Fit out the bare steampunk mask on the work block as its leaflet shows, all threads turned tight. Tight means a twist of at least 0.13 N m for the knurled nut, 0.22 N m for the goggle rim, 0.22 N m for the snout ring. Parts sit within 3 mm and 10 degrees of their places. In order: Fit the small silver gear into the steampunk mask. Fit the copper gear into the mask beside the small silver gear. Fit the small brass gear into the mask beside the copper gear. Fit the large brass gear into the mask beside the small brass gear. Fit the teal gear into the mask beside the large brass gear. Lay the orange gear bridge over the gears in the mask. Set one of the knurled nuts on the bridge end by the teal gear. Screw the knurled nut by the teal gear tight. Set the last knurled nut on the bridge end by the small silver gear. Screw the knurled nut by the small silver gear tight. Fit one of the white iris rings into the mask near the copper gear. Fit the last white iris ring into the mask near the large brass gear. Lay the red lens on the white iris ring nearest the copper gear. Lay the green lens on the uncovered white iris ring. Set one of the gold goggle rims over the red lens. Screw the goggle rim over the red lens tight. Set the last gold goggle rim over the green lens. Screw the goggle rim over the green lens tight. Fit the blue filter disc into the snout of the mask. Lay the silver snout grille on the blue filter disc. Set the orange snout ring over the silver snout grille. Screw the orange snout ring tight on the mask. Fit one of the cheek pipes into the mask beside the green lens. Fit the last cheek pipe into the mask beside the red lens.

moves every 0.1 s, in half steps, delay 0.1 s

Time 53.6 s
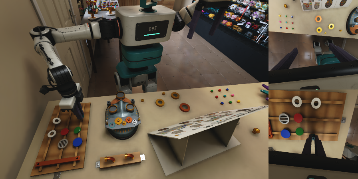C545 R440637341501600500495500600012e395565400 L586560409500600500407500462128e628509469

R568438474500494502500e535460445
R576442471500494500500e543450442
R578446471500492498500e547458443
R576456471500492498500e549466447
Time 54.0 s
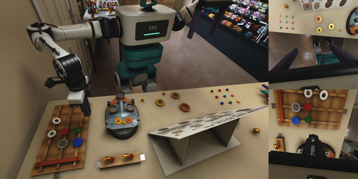C545 R456623335500600500490500600012e405556387 L586560409500600500407500462128e628509469

R574472473500494500500
R560484476500496500500
R547494482
R543502484498498498500
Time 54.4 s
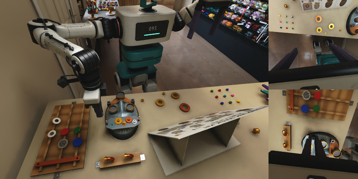C545 R470618329500600501486499599012e415551378 L586560409500600500407500462128e628509469

R543508482498496498500
R537522485
R529534489
R516538495
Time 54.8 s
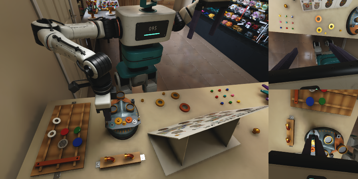C545 R479621326500600500484500599012e421551373 L586560409500600500407500462128e628509469

R504532498
R500518500
hold
hold
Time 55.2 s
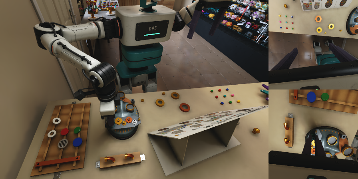C545 R480627325500600500484500599012e422552372 L586560409500600500407500462128e628509469

hold
R500502500
R502506500e504492500
R502510500e506494497
R502508500
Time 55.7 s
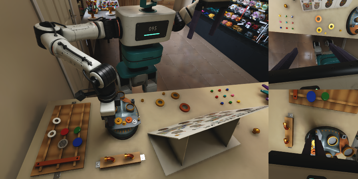C545 R481628325500600500484500599012e422551372 L586560409500600500407500462128e628509469

R500510500
R498512500
R500512500
R500510500
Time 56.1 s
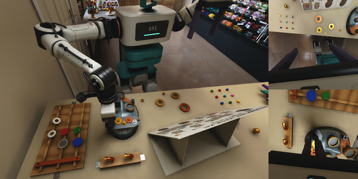C545 R481630325501600500484500599012e422552372 L586560409500600500407500462128e628509469

R500506500
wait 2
R500500500500500500510
R500500500500500500507
hold
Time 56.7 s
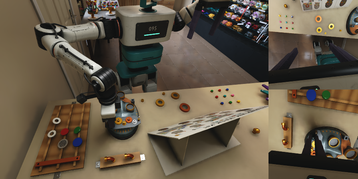C545 R481631325500600500484500599012e422553372 L586560409500600500407500462128e628509469

hold
hold
hold
R500490500
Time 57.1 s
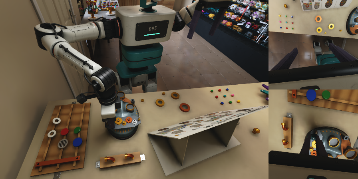C545 R481631325500600500484500599019e422553372 L586560409500600500407500462128e628509469

R500472500
R496458498
R489452495
R481460486500500500507
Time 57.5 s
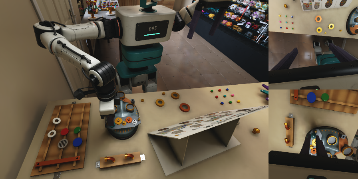C545 R479623325501600500484500599019e421550373 L586560409500600500407500462128e628509469

R466476477
R460490476
R464498477
R459506472
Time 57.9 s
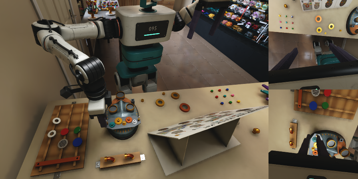C545 R472619320501600500484500599026e419551374 L586560409500600500407500462128e628509469

R442514461e494506503
R430522454e494506503
R423530451
R421538451
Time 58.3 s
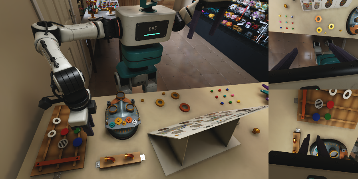C545 R457624310501600500484500599026e418553374 L586560409500600500407500462128e628509469

R423542449
R423542449
R423542449
R427540452
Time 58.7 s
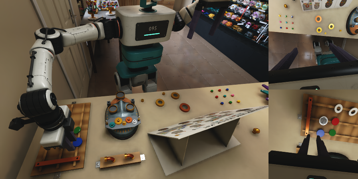C545 R439633299501600501484500599026e421558371 L586560409500600500407500462128e628509469

R436540456
R451536464498500502500
R470530479
R487518489
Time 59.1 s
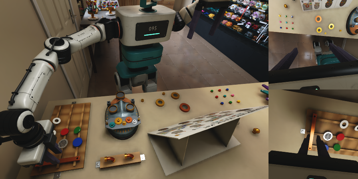C545 R428641292501600500484500599026e430565366 L586560409500600500407500462128e628509469

R495508494
R500502498
hold
hold
